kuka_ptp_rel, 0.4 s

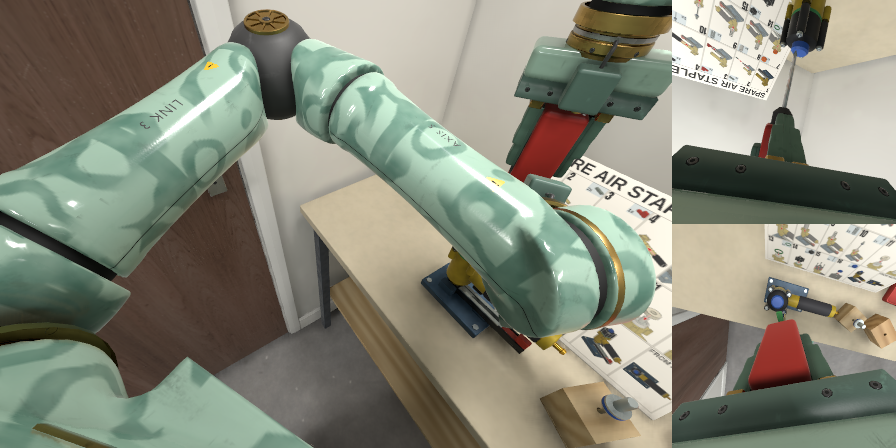R joints 109 9 -78 70 -134 137 12, 513 -34 366, 0 -1 -100, -1 -100 1, 42. L joints 107 5 -98 118 84 -130 157, 480 -33 319, 90 0 -44, 0 100 -1, 0. Torso joints 352. Base. Camera 132 39 568, 60 33 -73, 49 -87 0

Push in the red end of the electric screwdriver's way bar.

R: PTP_REL {A1 0.00, A2 -0.05, A3 -0.03, A4 -0.12, A5 0.00, A6 -0.02, A7 -0.06}
R: GRIP(32.0)
L: PTP_REL {A1 1.11, A2 -0.82, A3 -0.55, A4 1.57, A5 2.68, A6 -1.95, A7 3.51}
